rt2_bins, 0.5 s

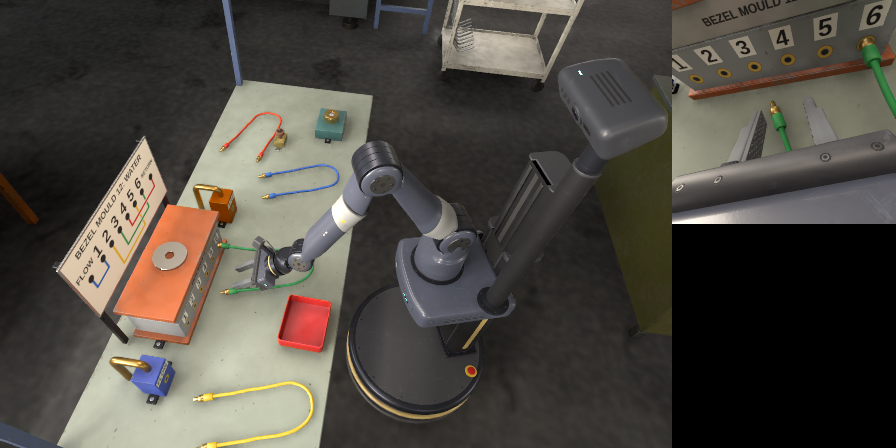R 658 -13 912, 82 -14 -56, -17 -99 1, 45. Base. Camera 523 639 1975, -13 -60 -79, -99 16 4

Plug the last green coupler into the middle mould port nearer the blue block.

0 128 131 123 129 128 130 151 128 128 128
